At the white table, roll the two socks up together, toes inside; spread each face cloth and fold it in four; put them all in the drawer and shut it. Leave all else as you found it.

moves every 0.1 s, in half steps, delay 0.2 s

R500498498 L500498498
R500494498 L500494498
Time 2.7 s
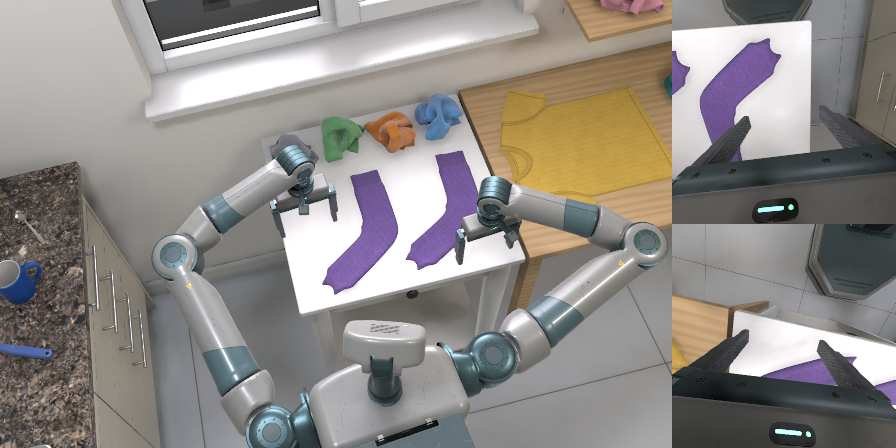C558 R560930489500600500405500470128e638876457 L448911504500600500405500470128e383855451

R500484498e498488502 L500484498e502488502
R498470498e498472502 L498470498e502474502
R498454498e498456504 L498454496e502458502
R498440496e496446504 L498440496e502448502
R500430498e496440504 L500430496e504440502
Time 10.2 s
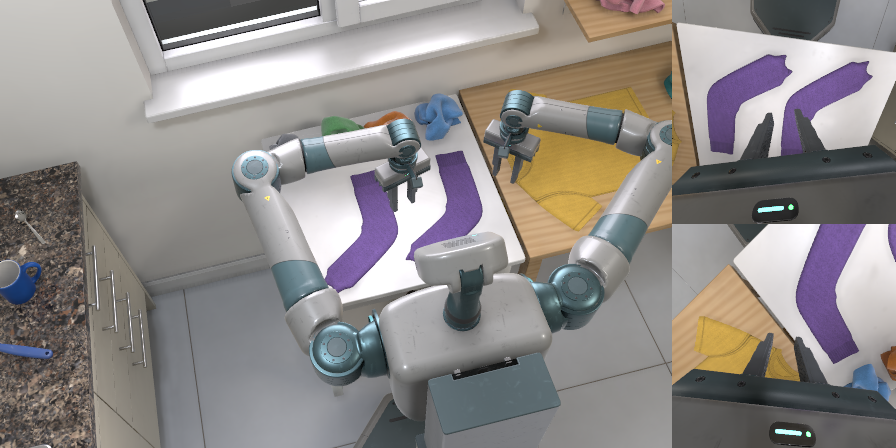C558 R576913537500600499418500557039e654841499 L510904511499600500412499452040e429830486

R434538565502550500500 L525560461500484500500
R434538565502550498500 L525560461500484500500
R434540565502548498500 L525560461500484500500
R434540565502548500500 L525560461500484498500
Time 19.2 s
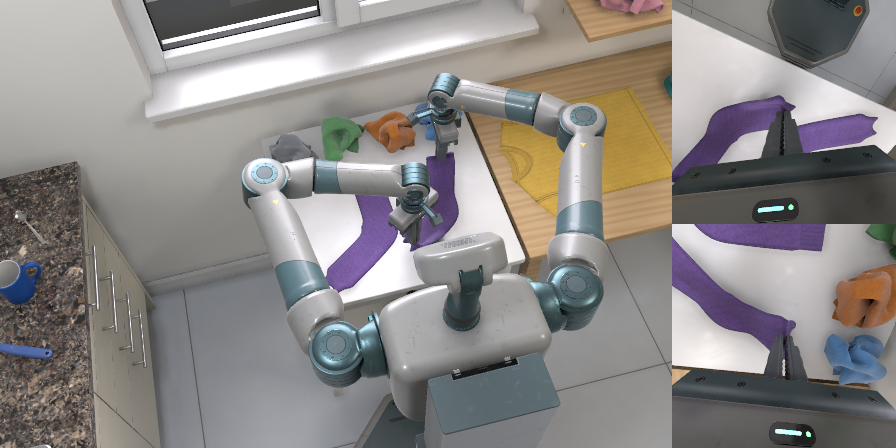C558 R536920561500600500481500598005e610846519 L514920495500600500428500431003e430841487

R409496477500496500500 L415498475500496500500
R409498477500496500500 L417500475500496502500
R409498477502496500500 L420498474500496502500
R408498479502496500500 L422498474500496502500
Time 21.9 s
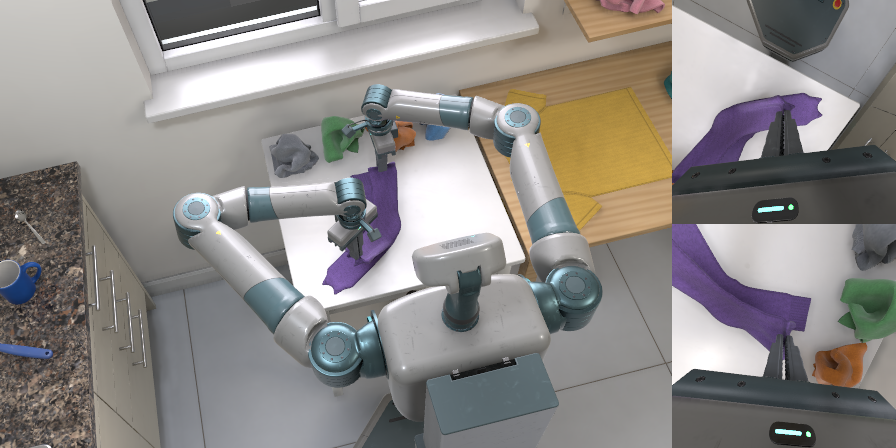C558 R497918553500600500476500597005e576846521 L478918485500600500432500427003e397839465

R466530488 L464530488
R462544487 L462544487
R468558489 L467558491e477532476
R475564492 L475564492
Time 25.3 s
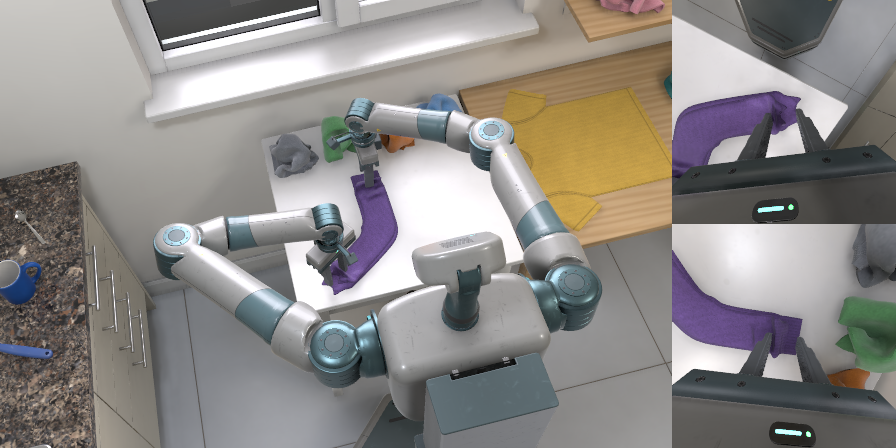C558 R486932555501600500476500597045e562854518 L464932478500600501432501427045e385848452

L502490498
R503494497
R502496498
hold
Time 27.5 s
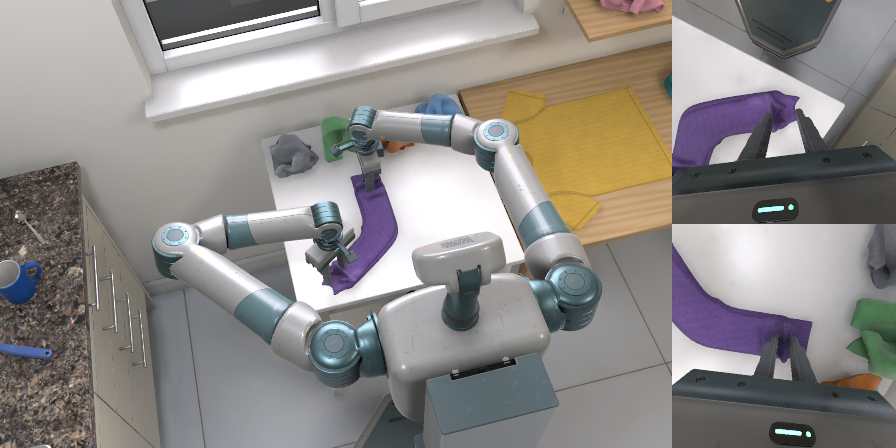C558 R487936551500600500476500597021e565856518 L464930478500600500432500427045e385846452

R502504498
hold
hold
hold
R502502500502500500532
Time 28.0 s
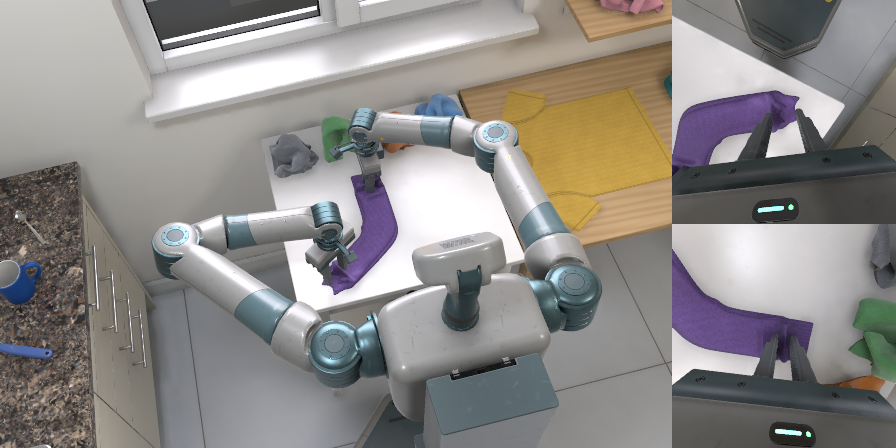C558 R487937551500600500476500597021e565857518 L464930478500600500432501427045e385846452

R502502502
R501502506
R500502510
R499502514500500500500
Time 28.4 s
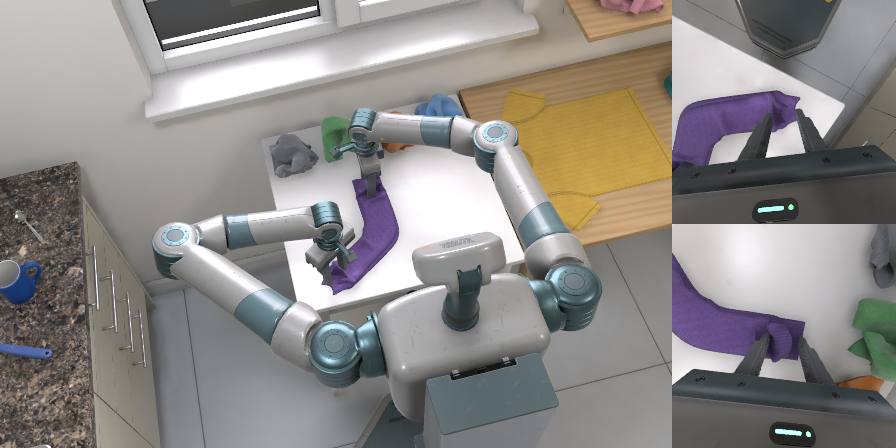C558 R487937551500600500476500597053e565857518 L464930478500600500432500427045e385846452

R498502516
R497502514
R498502510
hold
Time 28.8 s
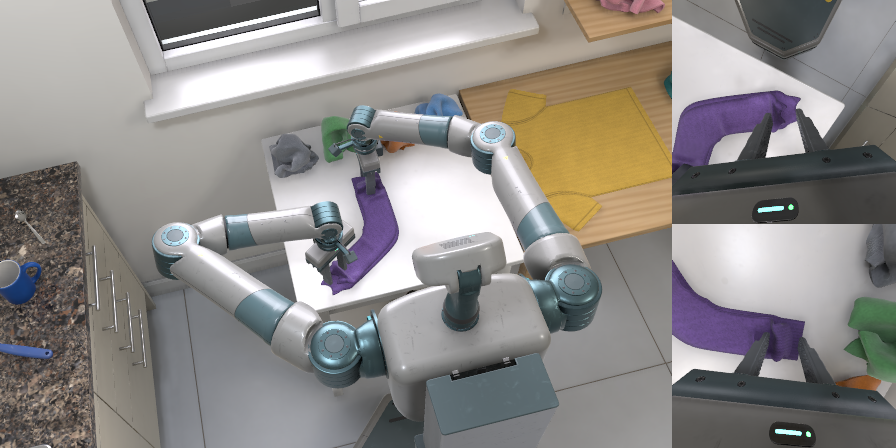C558 R487937553500600499476501597053e563857518 L464930478500600500432500427045e385846452

R502500502
hold
hold
R502494500502500500512 L500490500500498500540
R502486498 L500480500500498500540
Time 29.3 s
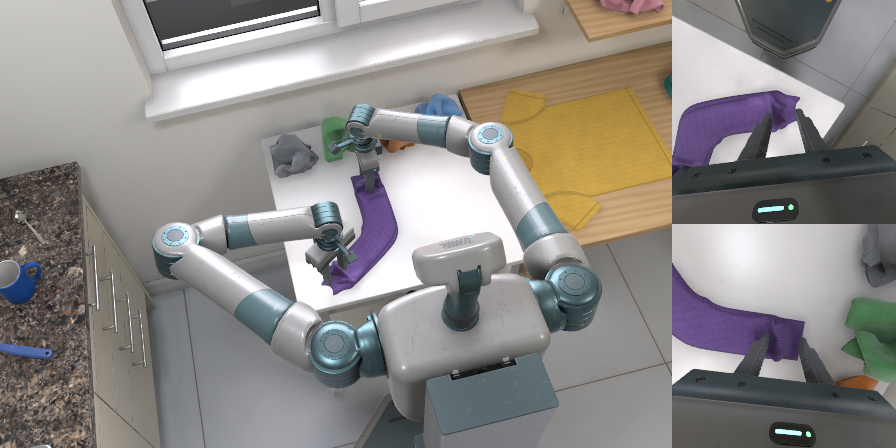C558 R486937554500600499476501597053e562857518 L464930478500600500432500427045e385846452

R503468497 L498462502500496500540
R503450495 L497444503500494500525
R504432493 L492420508500490500500e496444489
R505424489502500502500 L487402513500486502500e495436487
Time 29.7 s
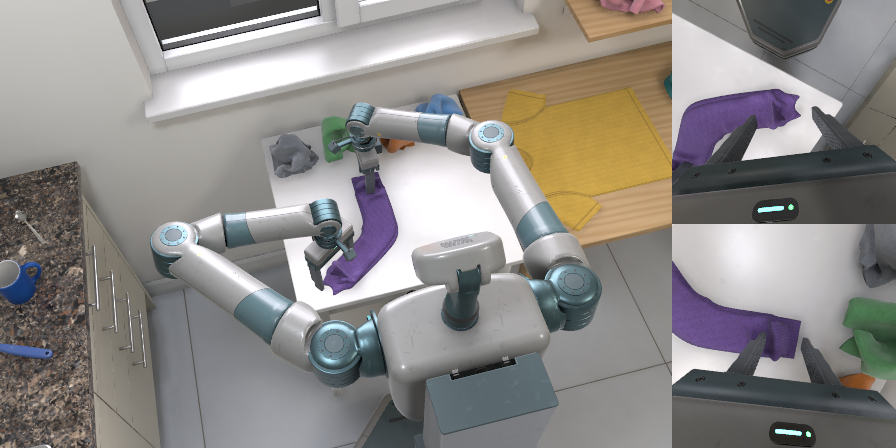C558 R486935554500600500476500597065e563856518 L463926478500600500433501426110e385845451

R505424487502500509500 L481390520500482502500e490430479
R507430485503500513500 L476388523500478500500
R512436484502500517500 L473390529500474500500
R514440483502500519500 L468392532500474500500
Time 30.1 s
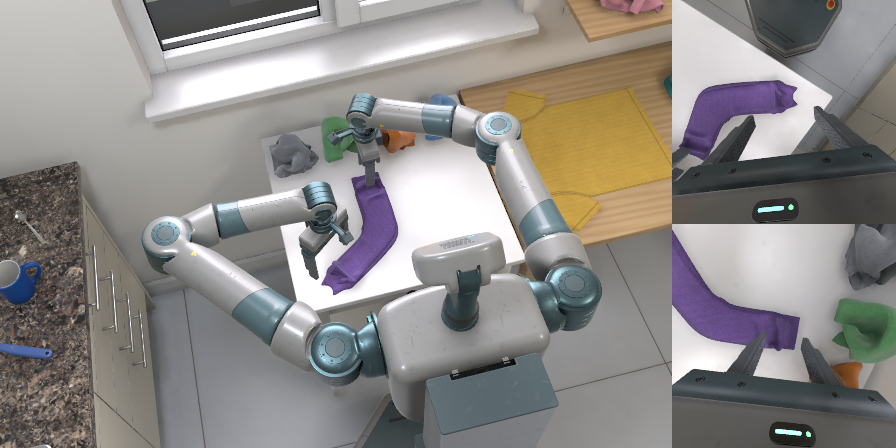C558 R486923553498600501476498597065e566850519 L461911481500600500439500421110e383835449

R518442484502500519500 L463394537500474500500
R522448483502500517500 L458398540500474500500
R527452481502500517500 L453400543500474502500
R529458480502500517500 L451404546500474502500
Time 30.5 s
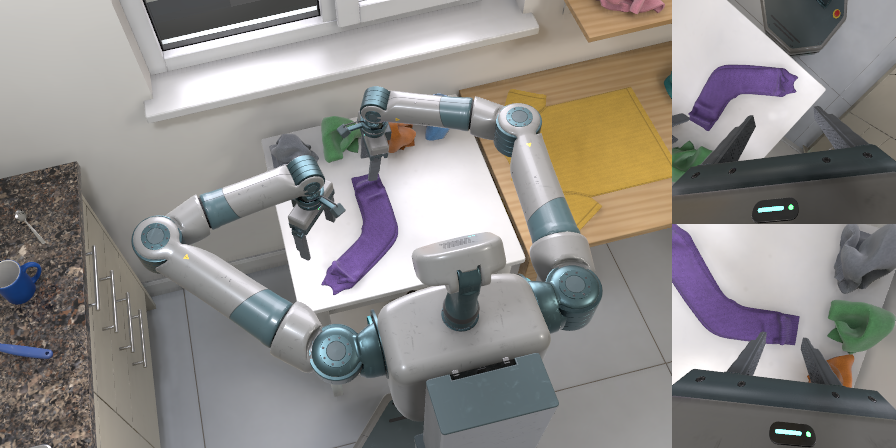C558 R488914550488599503476494597065e576846521 L455894486501600501451501413110e382826444

R531462480504500517500 L448408550500474502500
R533466479504500517500 L445412553500474500500e506464491
R536472477502500517500 L443416555500476500500
R538476478502500517500 L440420556500476500500
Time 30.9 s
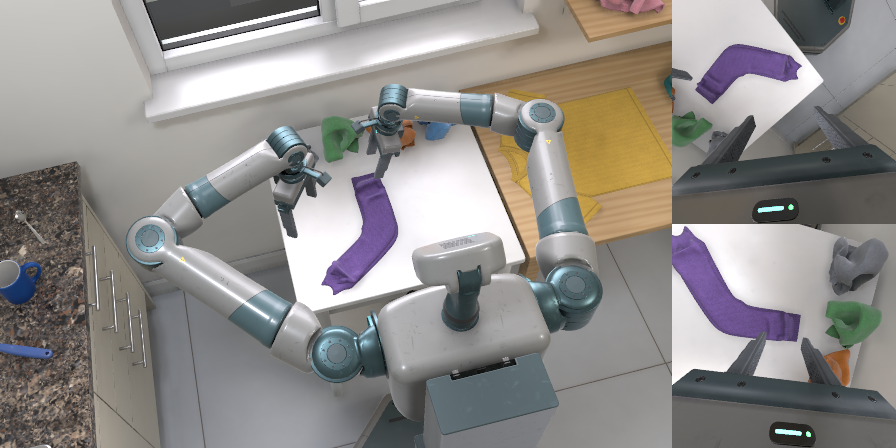C558 R493907547478597506477489597065e588844521 L447878494500600500465500406110e381820441

R535484479501498515500 L445430551500480502500
R531490482501498513500 L453444545502484502500
R523494487e536502494 L466460531502488502500
R517496489501500504500 L477474521502492502500
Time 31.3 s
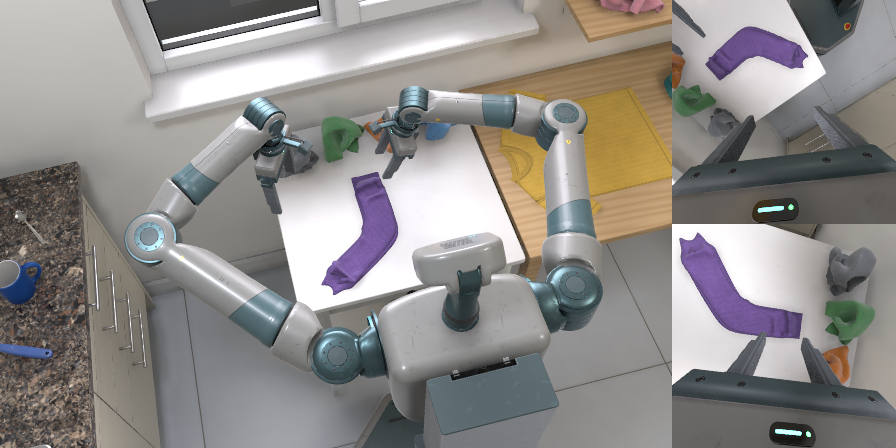C558 R498904544470595507478486596065e601844521 L437866503501600499477500403110e382815440

hold
hold
hold
hold
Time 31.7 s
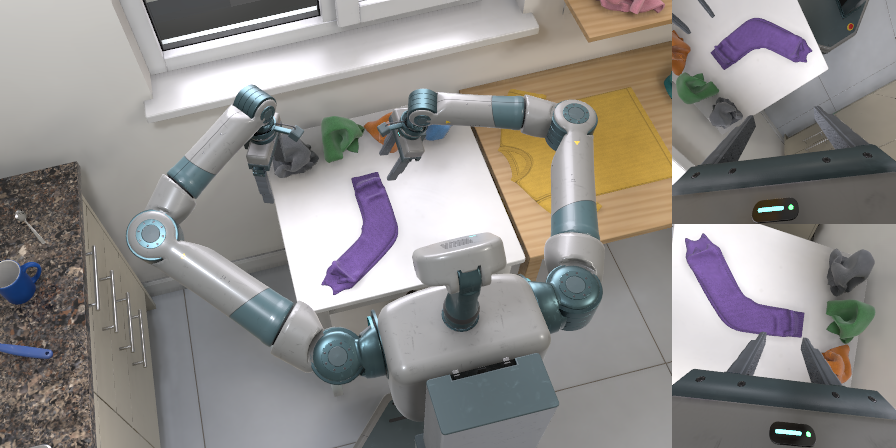C558 R501903543467594508478484596065e606844520 L433862507500600500481500402110e384813441

hold
R501498496498500502500
R498500489495500503500
R496502481493502505500
R493502470488502506500e498506502
R487504458482504506500e498506502
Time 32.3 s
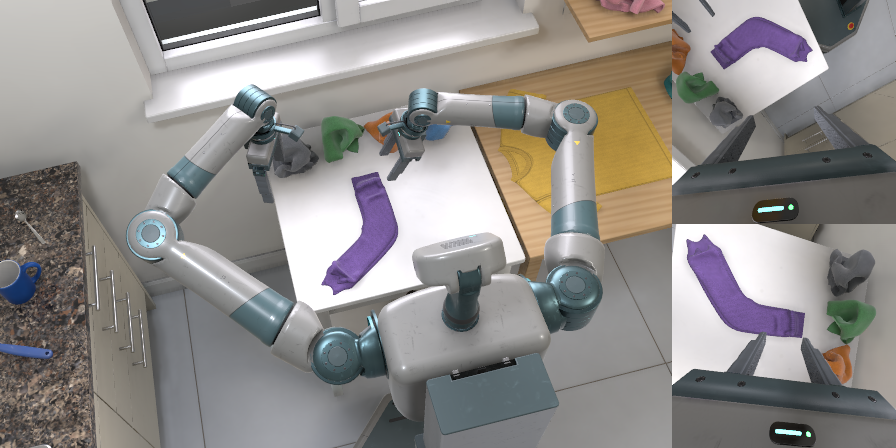C558 R500903543467594507478485597065e606845520 L433862507500600500481500402110e384813441

R481502447475506509500e498504502
R476502435471506512500e498508502
R474498424464508512500e496510501
R472494416460510514500e500514500 L502496498
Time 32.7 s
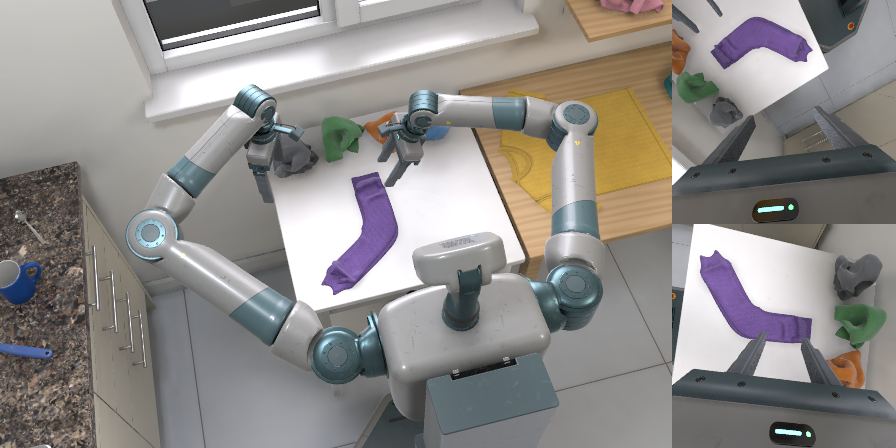C558 R498904537464593499481493598065e606845520 L433862507500600500481500402110e384813441

R470490407454512514500e500516500
R467484400449514515500e500514500
R464476396444516514500e500514500
R463466393440518513500e500516500
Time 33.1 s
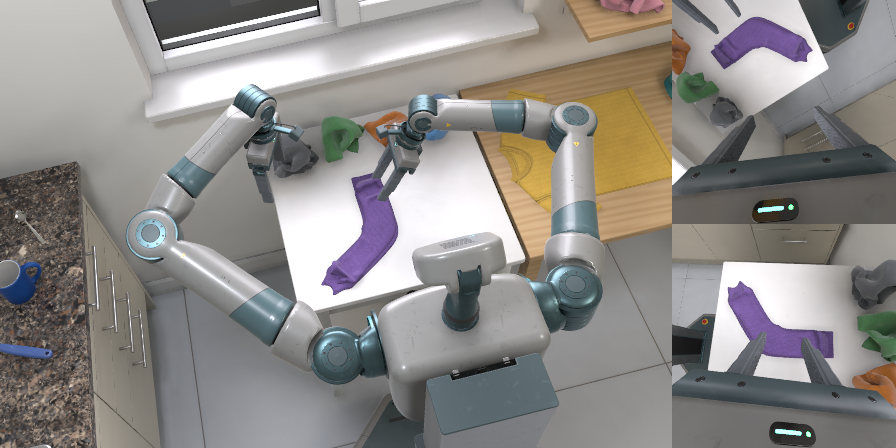C558 R494904524457588482486513598065e607847520 L433862507500600500481500402110e384813441

R460456395434520512500e498522500
R460446397430524511500e498522500
R460438403426526508500e498522500
R461430409421528505500e502526498
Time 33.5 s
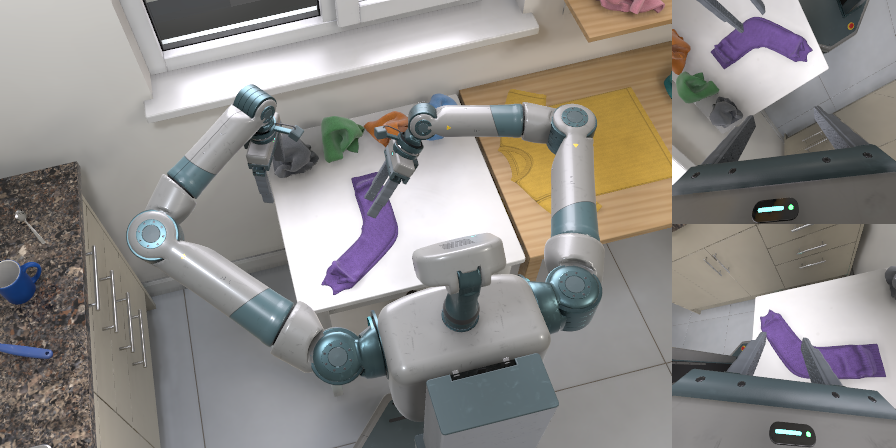C558 R487900507448575460493543590065e607848520 L433862507500600500481500402110e384813441

R462422422417530504500e502524498
R462416434414530501500e500528498
R462416448413532497500e500528498
R461416463410532492500e500528498
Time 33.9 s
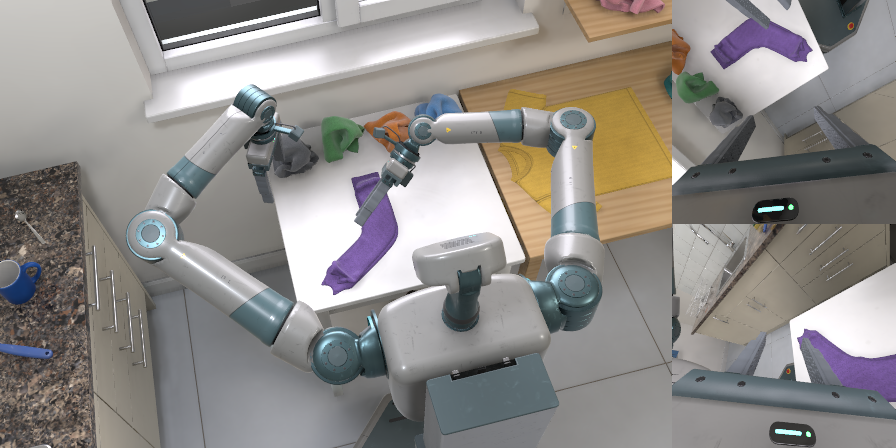C558 R480889492438552442503577564065e607851520 L433862507500600500481500402110e384813441

R460418477408534489500e500526498
R461424493407534485500e498528498
R463432508405532483500e505526497
R465444521406532479500e503528497
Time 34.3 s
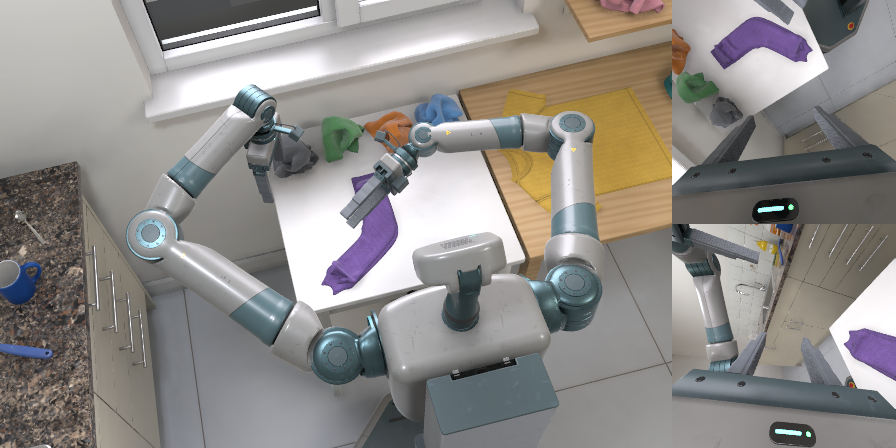C558 R474876485427523435514597518065e607854519 L433862507500600500481500402110e384813441

R466458531405530476500e503528497
R466472540406530473500e503526497
R469486546406528471500e503524497
R472500549409526469500e503522497
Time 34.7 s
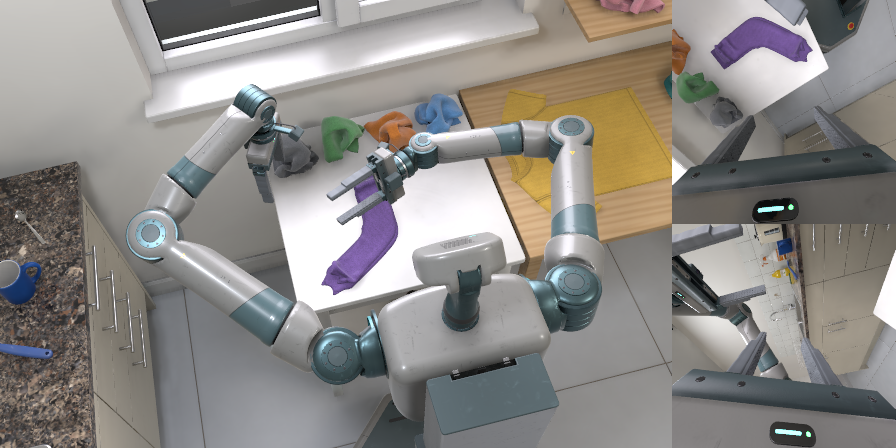C558 R467866488417499444524590463065e608857519 L433862507500600500481500402110e384813441

R477514548411524468500e503522497
R479526547413522466500e503520497
R482538541417520467500e503522497
R486546536420518465500e503520497
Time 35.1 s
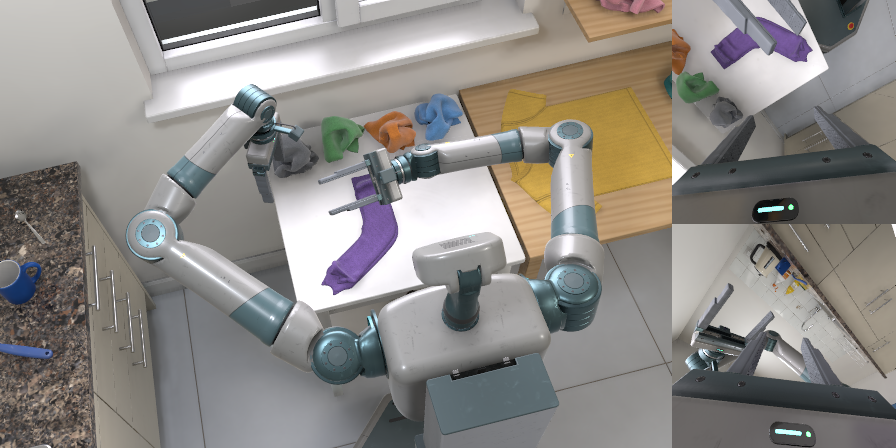C558 R462865496409489461528554421065e608861519 L433862507500600500481500402110e384813441

R489554528424516466500e498516498
R493556523427514467500e500512498
R496560516433514468500e500510498
R500560510437512469500
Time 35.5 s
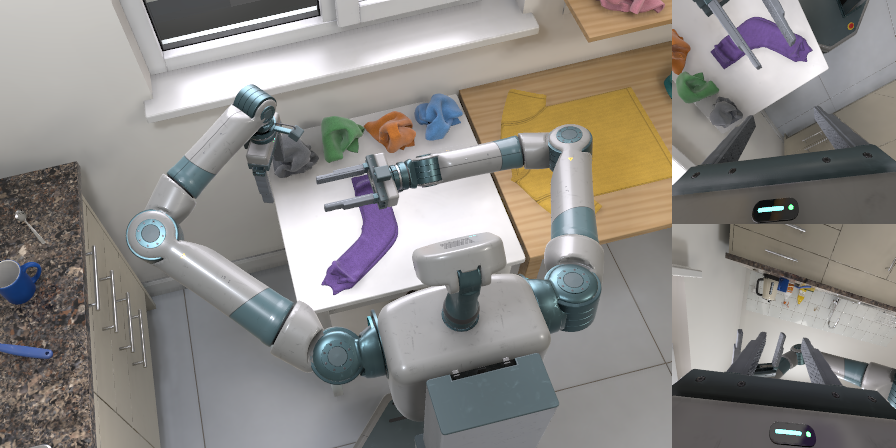C558 R459872502403492475524507403065e609864518 L433862507500600500481500402110e384813441

R503560503443510473500
R504556499447508474500
R505550495452506477500
R506544493460506479500
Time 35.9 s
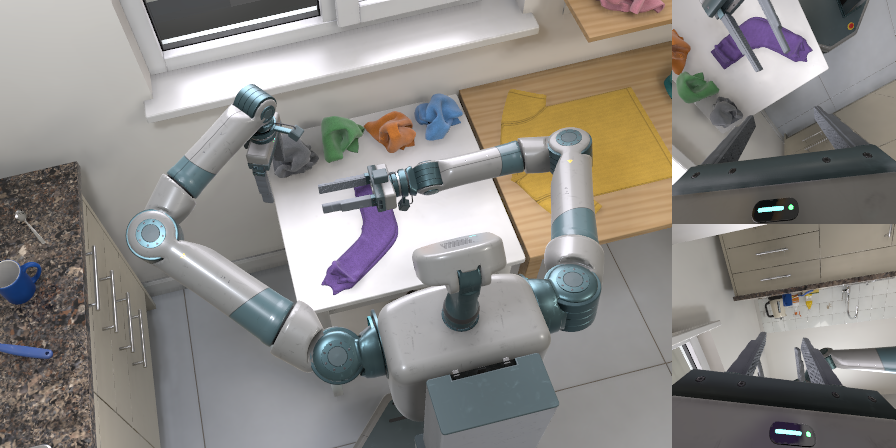C558 R459882505401501483515467407065e609867517 L433862507500600500481500402110e384813441

R506538491465504482500
R506532491471504485500
R506524491478502489500
R506518491483502492500
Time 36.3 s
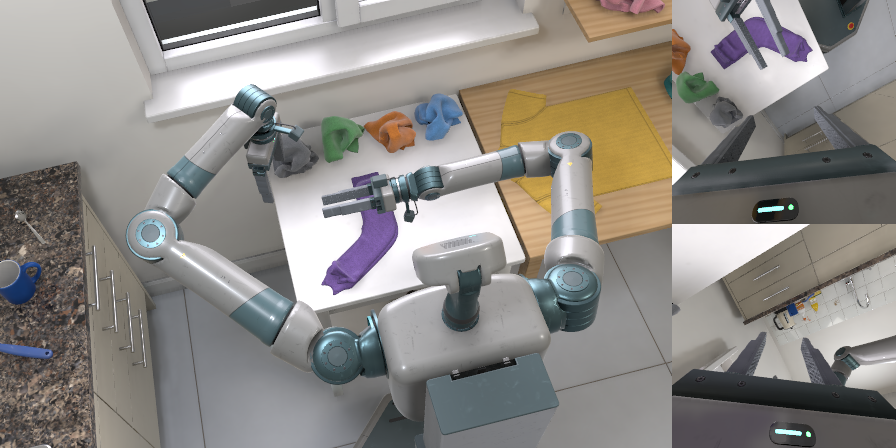C558 R459891504402510486507444418065e610869517 L433862507500600500481500402110e384813441

hold
hold
R501498496498500500500
hold
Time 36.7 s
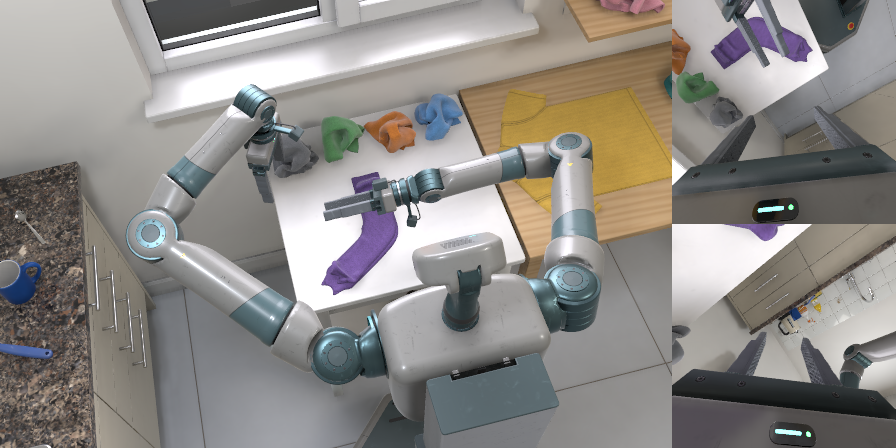C558 R460894503402513485502435424065e610870517 L433862507500600500481500402110e384813441

R501498496
hold
hold
hold
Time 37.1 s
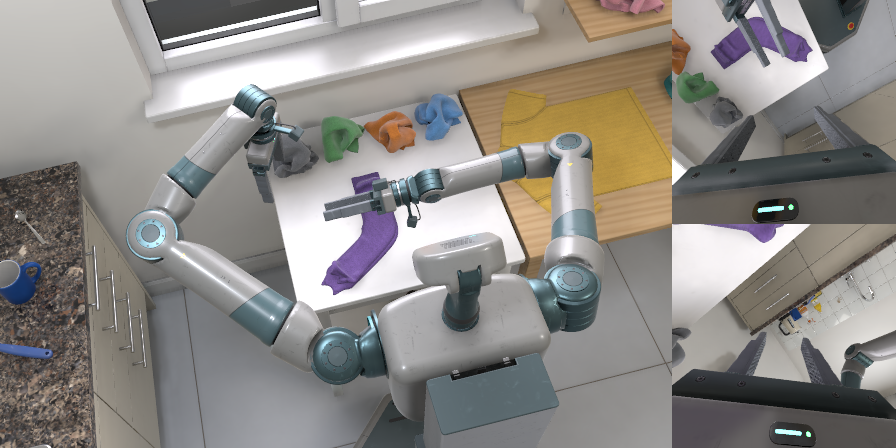C558 R460894503402513485502434425065e610869517 L433862507500600500481500402110e384813441

hold
R501498496
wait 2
R501496496
R500494492498500502500
R498490481489500504500e493496503
R493482468478498507500e491502502
R490472453463498510500e483504502
R487462442449496515500e477512501
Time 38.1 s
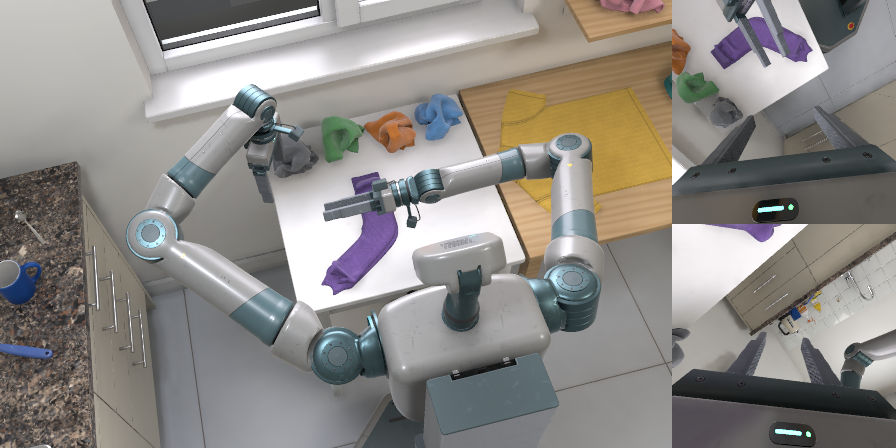C558 R460894503402512485503433426065e610870516 L433862507500600500481500402110e384813441

R486454435436496518500e473516500
R484446433423498522500e469522499
R485440439411500523500e466528498
R489442450401502523500e464538494
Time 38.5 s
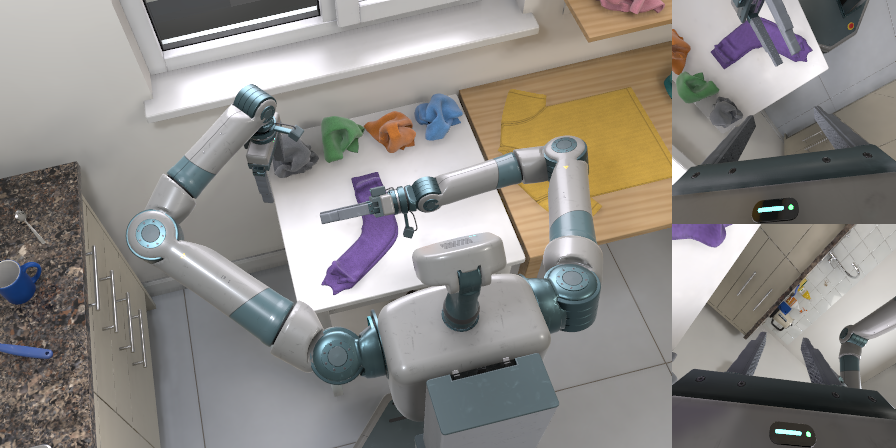C558 R458889495402501482509417445065e607873516 L433862507500600500481500402110e384813441

R489450467393504521500e461544491
R491464484387508520500e461548489
R494482499383512517500e458552486
R497508512382518512500e458554484
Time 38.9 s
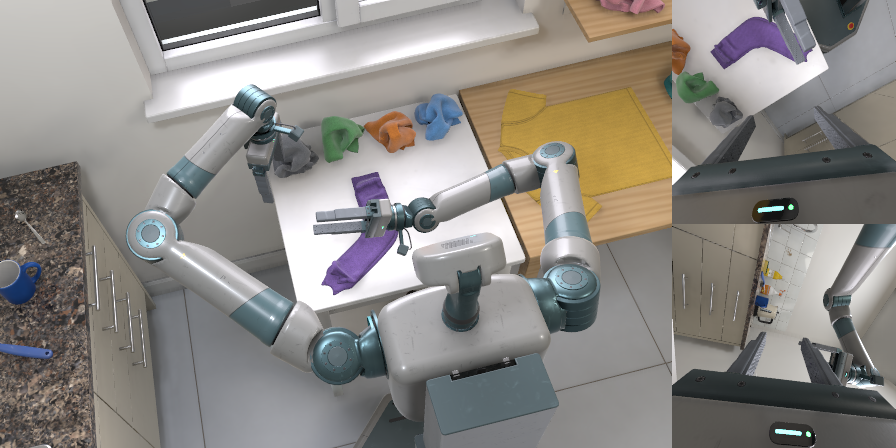C558 R455880487403480487520402494065e602878516 L433862507500600500481500402110e384813441

R500536518382520506500e459556481
R503564521385524501500e460556479
R508586518391526494500e462552479
R516606510398528489500e462548479
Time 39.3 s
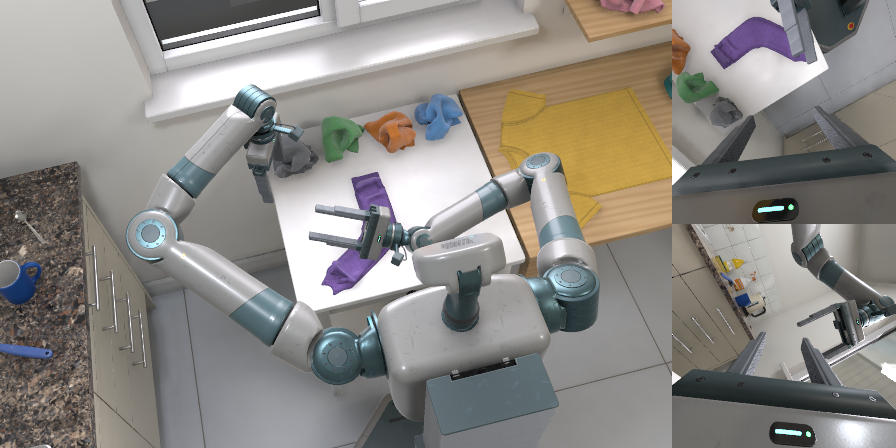C558 R454880488405472512530421553065e595886514 L433862507500600500481500402110e384813441

R521618499405528485500e464544479
R527622488416528481500e466540480
R532618478427526479500e468534480
R537610473437524478500e473530482
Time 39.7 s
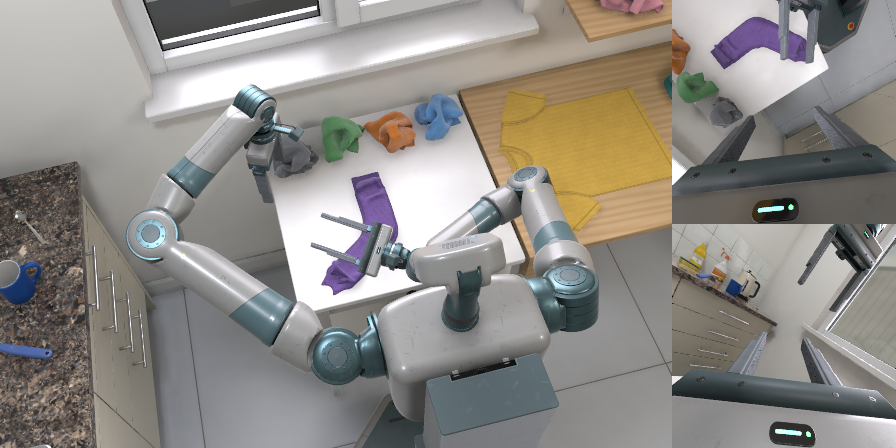C558 R456895490408491537538462585065e589894510 L433862507500600500481500402110e384813441

R536596469449520480500e477524485
R533578471459518481500e480520487
R528558476471514485500e484514490
R520538482480510489500e489508495
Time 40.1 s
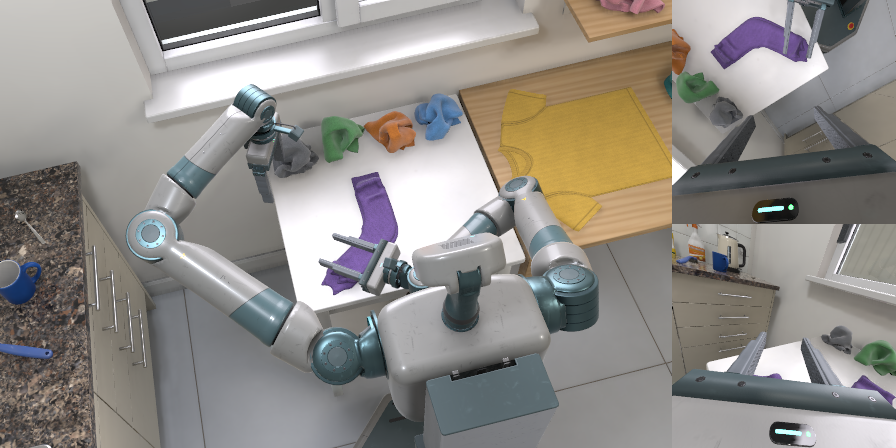C558 R461914486414518548547491588065e584899507 L433862507500600500481500402110e384813441

Re496502499
hold
hold
hold
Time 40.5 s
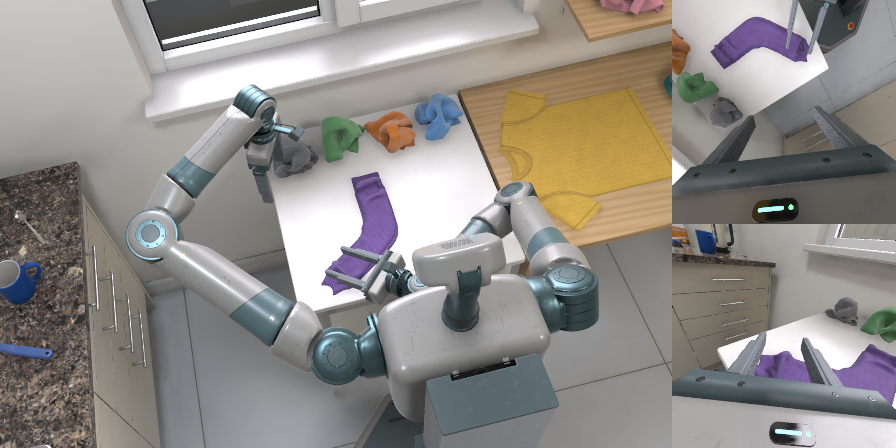C558 R464922483419530550552500585065e582902506 L433862507500600500481500402110e384813441

hold
hold
R502498500
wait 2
R502502500
R502504500
R502512498
R502518498502498498500
